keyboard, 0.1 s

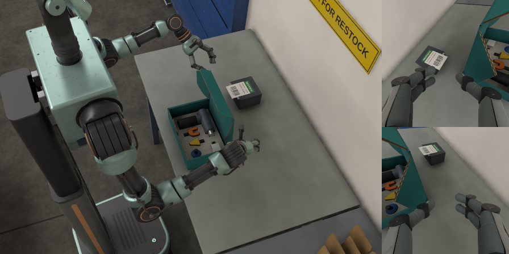R 205 1258 806, 29 71 64, 96 -21 -21, 38, tips 0 -28 145, 12 27 146, -12 27 147. L 72 1257 1211, 62 71 -33, -65 22 -73, 38, tips 0 28 146, 12 -27 147, -12 -27 147. Base. Camera 1475, 0 82 57, 100 0 0

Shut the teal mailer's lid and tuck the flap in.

R> d2 w3 l1 L> d4 s1 x1
